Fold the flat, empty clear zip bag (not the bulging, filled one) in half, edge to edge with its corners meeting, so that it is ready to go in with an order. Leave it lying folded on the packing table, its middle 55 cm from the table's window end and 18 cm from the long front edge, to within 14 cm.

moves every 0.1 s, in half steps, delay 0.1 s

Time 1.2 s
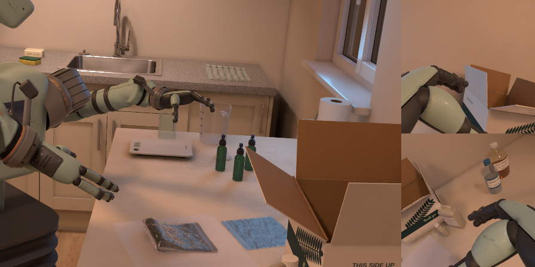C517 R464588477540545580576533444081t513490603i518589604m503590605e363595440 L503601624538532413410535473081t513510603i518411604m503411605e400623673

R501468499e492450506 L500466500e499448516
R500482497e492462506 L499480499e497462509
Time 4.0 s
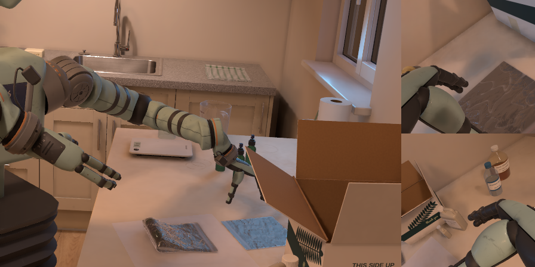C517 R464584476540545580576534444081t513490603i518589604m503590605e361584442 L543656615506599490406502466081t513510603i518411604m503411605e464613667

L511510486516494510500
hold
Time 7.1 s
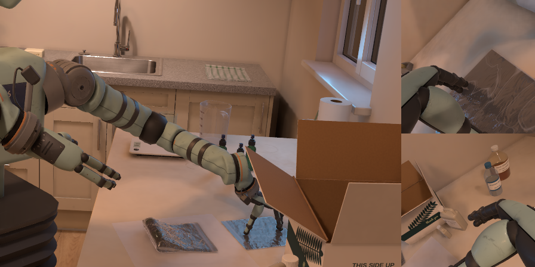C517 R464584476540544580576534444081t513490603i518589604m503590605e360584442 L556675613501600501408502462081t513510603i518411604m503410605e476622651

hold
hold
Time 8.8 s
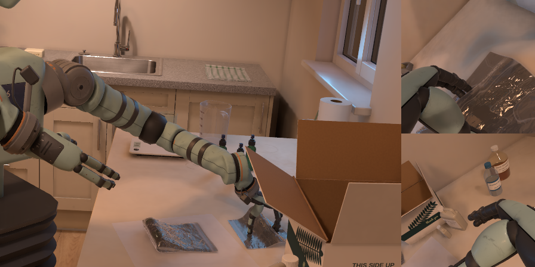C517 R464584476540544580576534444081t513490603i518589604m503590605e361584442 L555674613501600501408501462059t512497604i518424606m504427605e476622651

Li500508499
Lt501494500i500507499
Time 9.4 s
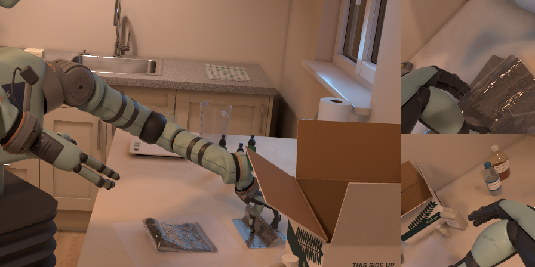C517 R464584476540544580576534444081t513490603i518589604m503590605e361584442 L555674613501600500408501462045t512491604i518434605m504434605e476622651

hold
Lt501491500i500507500m500508500
Lt501478500i501509501m499510502
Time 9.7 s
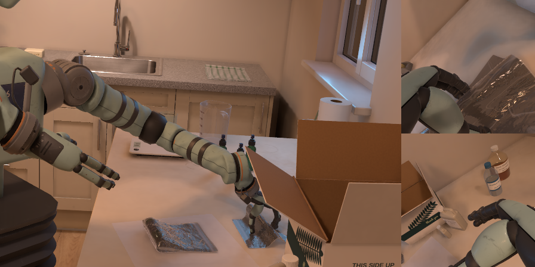C517 R464584476540544580576534444081t513490603i518589604m503590605e361584442 L555674613501600500408501462045t512491604i518434605m504434605e476622651

Lt500479500i501509501m499510502
Lt501480500i501510501m500511501
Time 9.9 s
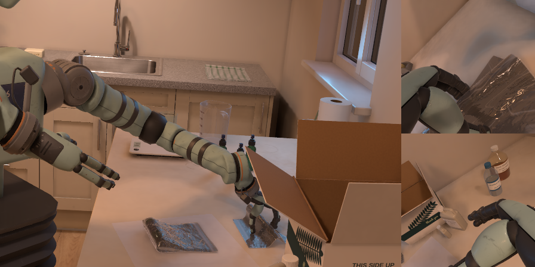C517 R464584476540544580576534444081t513490603i518589604m503590605e361584442 L555674613501600500408501462036t512487605i518439606m503440605e476622651

Li500510500m501512499
Li499510499
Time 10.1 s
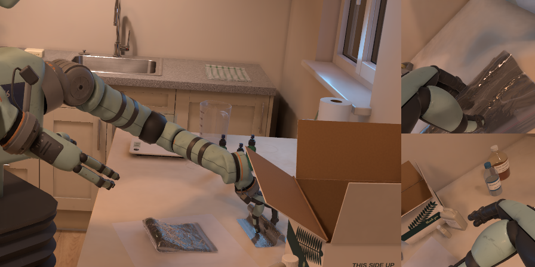C517 R464584476540544580576534444081t513490603i518589604m503590605e361584442 L556674613501600501408501462016t512473605i518444606m503445606e476622651

hold
hold
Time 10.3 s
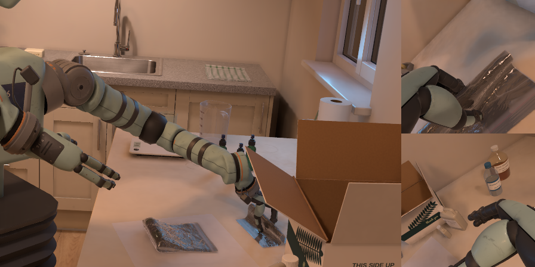C517 R464584476540544580576534444081t513490603i518589604m503590605e361584442 L556674613502600501408502462005t512469605i518450606m504452606e476622651

Lt501498500
hold
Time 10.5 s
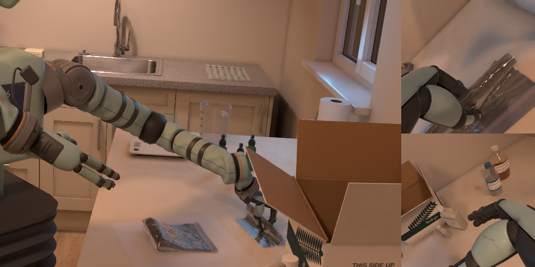C517 R464584476540544580576534444081t513490603i518589604m503590605e361584442 L556674613502600501408502462001t512467604i518453606m504454605e476622651

hold
Lt502498499
L499506501
L497500503
L496492504t501500500
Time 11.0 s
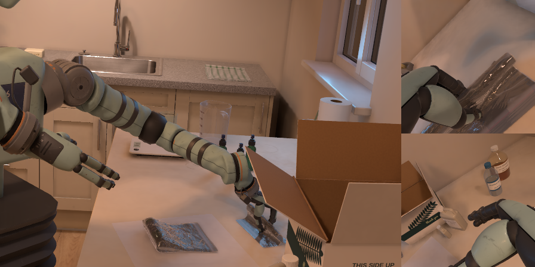C517 R464584476540544580576534444081t513490603i518589604m503590605e361584442 L556674613502600501408502462001t513467604i518453606m504454605e476622651

L493476507499502501500
L488460513500504500500t499500500
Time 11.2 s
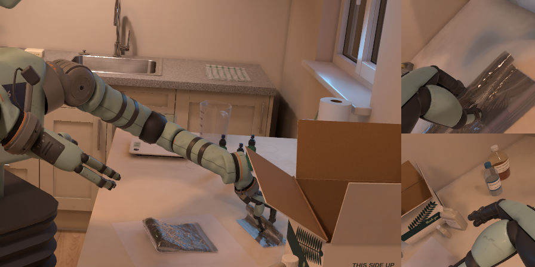C517 R464584476539544580576534444081t513490603i518589604m503590605e361584442 L555674613501600501408501462000t514467604i518453606m504454605e476621652

L476456522501502496500i500501500
L468456533503500491500
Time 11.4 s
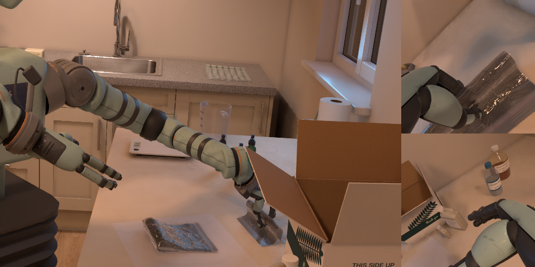C517 R465584476539545580576534444081t513490603i518589604m503590605e361584442 L555670615501600501407501463001t513467604i518453606m504454605e475619654

L457462548505500489500e463466553
L447470558505500486500e449464559
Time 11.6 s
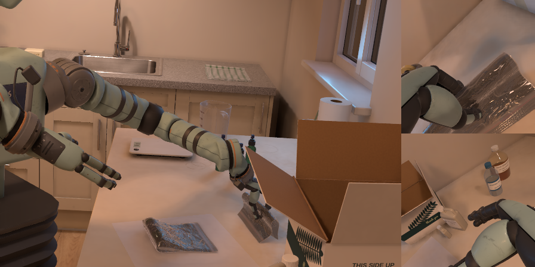C517 R464584476539544580576534444081t513490603i518589604m503590605e360584442 L551666618504600502407505463000t513467604i518454606m504454605e472616659

L440480565507500484500
L433490572508498483500
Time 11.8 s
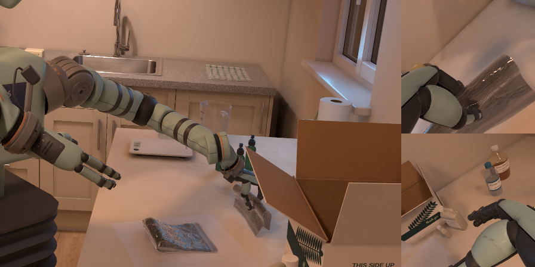C517 R464584476539544580576534444081t513490603i518589604m503590605e360584442 L546662625510599504408510463000t513467604i518454606m504454605e466612666

L432496576510498481500
L432496576509498479500e405488544
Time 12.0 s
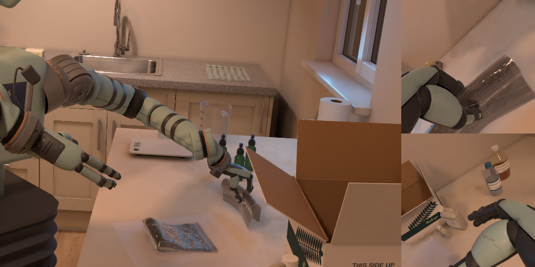C517 R464584476539544580576534444081t513490603i518589604m503590605e360584442 L539661633516598506409517463000t513467604i518454606m504454605e457610673

L431496578509498479500e400486537
L429496579508498480500e397486529
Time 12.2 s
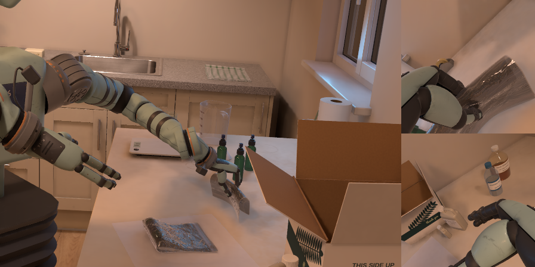C517 R464584476539544580576534444081t513490603i518589604m503590605e361584442 L532661641524597510411526464000t513467604i518454606m504454605e446608678

L429498579508498480500e394486520
L431498578511498480500e396490511
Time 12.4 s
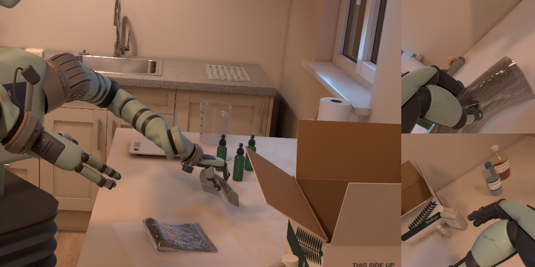C517 R464584476539544580576534444081t513490603i518589604m503590605e361584442 L525661650531594513413534464000t513467604i518454606m504454605e435606681

L431498578511496480500e394490503
L431498578508496480500e379514484
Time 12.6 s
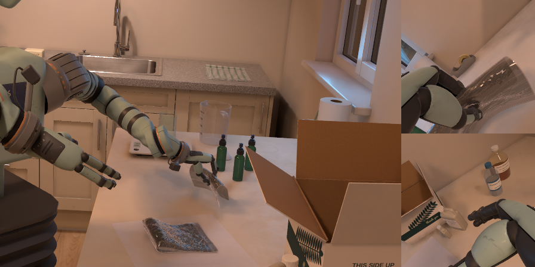C517 R464584476539544580576534444081t513490603i518589604m503590605e361584442 L518660658538591516416541465000t513467604i518454606m504454605e423604683

R497496500 L434498575508498480500e371540461
L438498571508498483500e380546449
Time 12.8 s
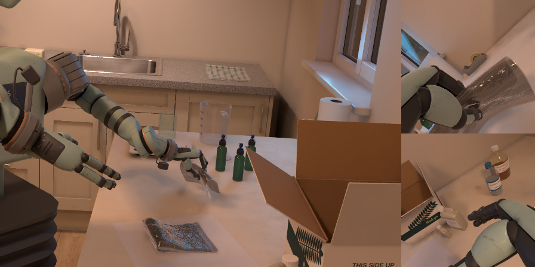C517 R464584476539544580576534444081t513490603i518589604m503590605e361584442 L511660667544587519420548465000t513467604i518454606m504454605e410605682

L450500555507498487500
L467500535504500490500
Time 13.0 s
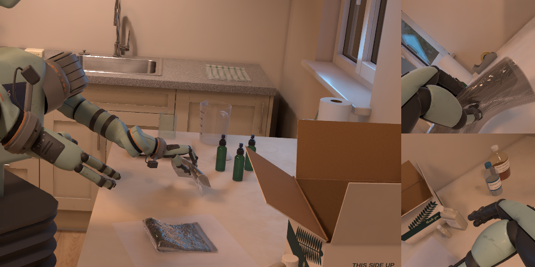C517 R464584476539544580576534444081t513490603i518589604m503590605e361584442 L504660675550584522423555466000t513467604i518454606m504454605e397610676

L485500516
hold
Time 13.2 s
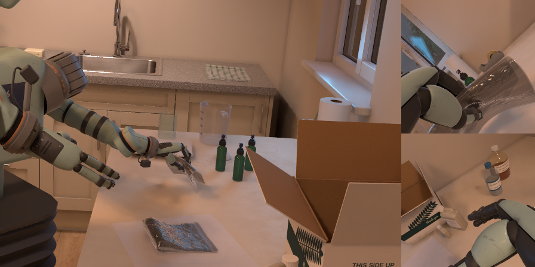C517 R464584476540544580576534444081t513490603i518589604m503590605e361584442 L500660679553581523425558467000t513467604i518454606m504454605e391611673

hold
hold
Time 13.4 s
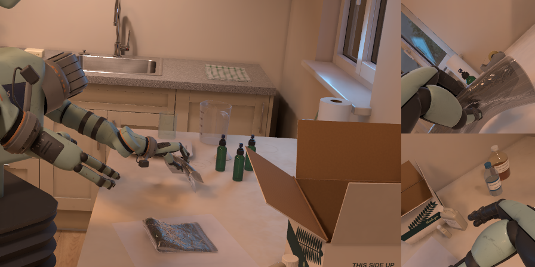C517 R464584476540544580576534444081t513490603i518589604m503590605e361584442 L500660680554581523426559468000t513467604i518454606m504454605e391612672

hold
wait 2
L501496501
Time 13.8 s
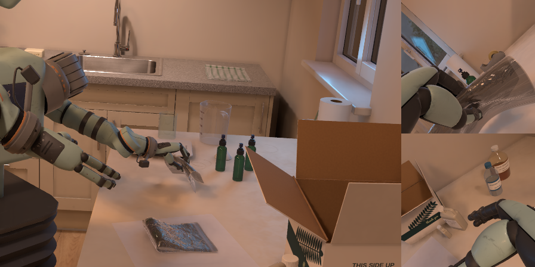C517 R464584476540544580576534444081t513490603i518589604m503590605e361584442 L500660680554581524426559467000t513467604i518454606m504454605e391612672

hold
L500498500
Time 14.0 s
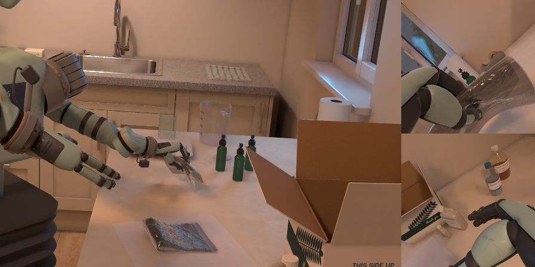C517 R464584476540544580576534444081t513490603i518589604m503590605e361584442 L500660680554581524426559467000t513467604i518454606m504454605e391612673

hold
hold
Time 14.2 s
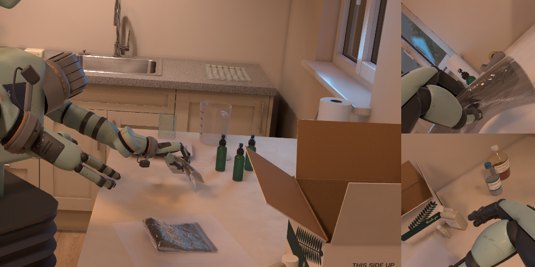C517 R464584476540544580576534444081t513490603i518589604m503590605e361584442 L500660680554581524426559467000t513467604i518454606m504454605e391612673

L494504497
L489512495
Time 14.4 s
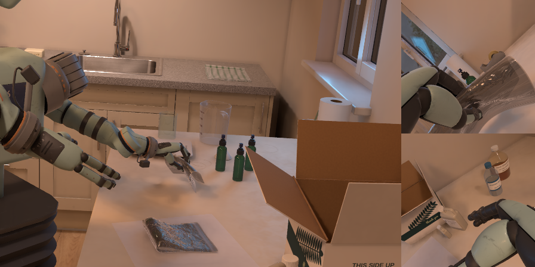C517 R464584476540544580576534444081t513490603i518589604m503590605e361584442 L500660680554581524426559467000t513467604i518454606m504454605e391612673

L480522492499498501500
L473530488499498504500
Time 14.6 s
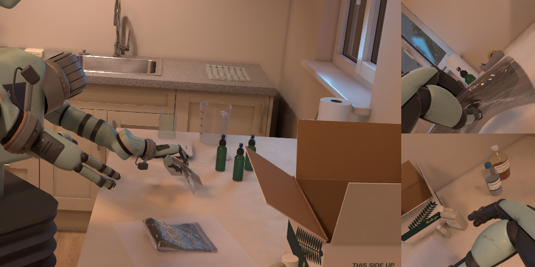C517 R464584476540544580576534444081t513490603i518589604m503590605e361584442 L498662679553581524426558467000t513467604i518454606m504454605e390613671

L471532486496500507500
L473530488496502510500
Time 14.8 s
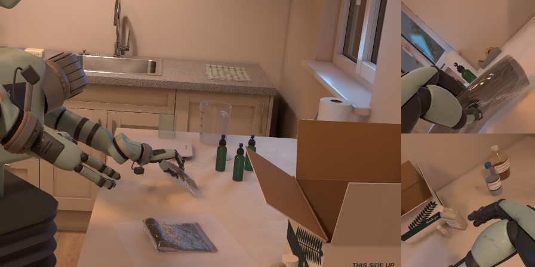C517 R464584476540544580576534444081t513490603i518589604m503590605e361584442 L495666678552582523425557466000t513467604i518454606m504454605e388615669

L476526491493500516500
L481520493490500519500e518464528
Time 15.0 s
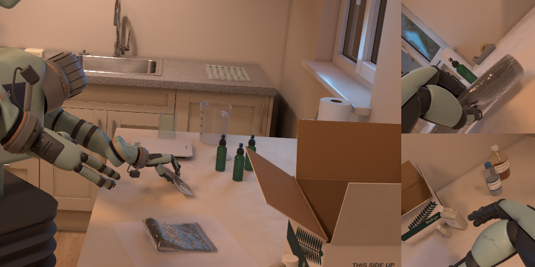C517 R464584476540544580576534444081t513490603i518589604m503590605e361584442 L492670676548585522422553466000t513467604i518454606m504454605e387615668

L489514495489500523500e529452539
L493508499489500526500e530456535
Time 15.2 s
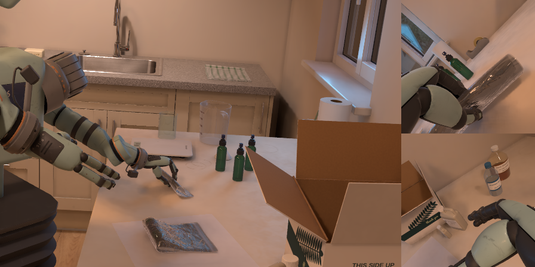C517 R464584476540544580576534444081t513490603i518589604m503590605e361584442 L491672675541589518419545464000t513467604i518454606m504454605e388611671

L497504500488500530500e526470525
L501500501486500531500e526480519
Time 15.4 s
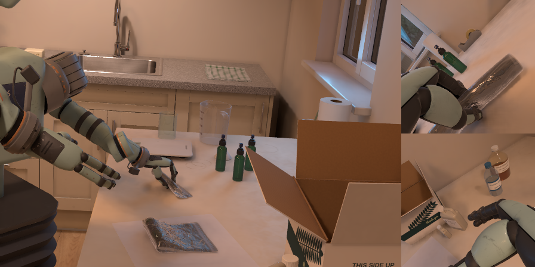C517 R464584476540544580576534444081t513490603i518589604m503590605e361584442 L490673675532594514414535462001t513467604i518454606m504454605e391607675

L503498500485500530500e524482518
L503498500486500529500t500501501e534480519
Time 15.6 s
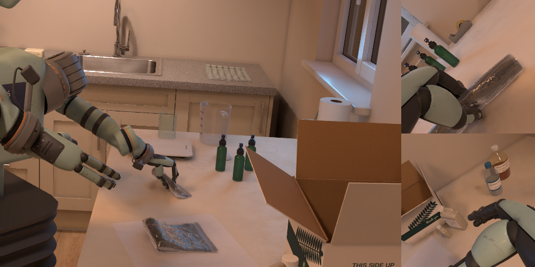C517 R464584476540544580576534444081t513490603i518589604m503590605e361584442 L490674675520597509411523460000t513467604i518453606m504454605e394605677

L504498499486500529500e540482519
L504498499488500527500e541482518
